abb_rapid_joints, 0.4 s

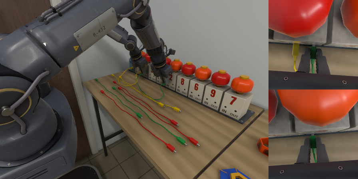R joints -15 68 2 65 -44 34 46, 677 -19 50, 42 5 -91, 0 -100 -6, 11. L joints 3 60 9 72 -59 34 41, 679 178 50, 42 5 -90, -1 -100 -6, 11. Torso joints 494. Base. Camera 143 -515 379, 49 74 -46, 82 -57 -5
T_ROB_R: MoveAbsJ [-14.8,68.4,2.0,64.5,-44.3,34.0,46.3], vmax, fine, tool0;
T_ROB_R: g_MoveTo 10.8;
T_ROB_L: MoveAbsJ [3.0,60.5,9.5,72.4,-59.2,34.2,40.6], vmax, fine, tool0;
T_ROB_L: g_MoveTo 10.8;
Set_torso [494.4];
Set_base [0.0,0.0,0.0];

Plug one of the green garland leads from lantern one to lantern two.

T_ROB_R: MoveAbsJ [-13.9,70.2,2.9,60.3,-43.9,35.5,44.0], vmax, fine, tool0;
T_ROB_R: g_MoveTo 0.0;
T_ROB_L: MoveAbsJ [3.4,62.5,10.5,68.1,-58.2,35.4,38.2], vmax, fine, tool0;
T_ROB_L: g_MoveTo 0.0;
Set_base [-0.4,0.0,0.0];
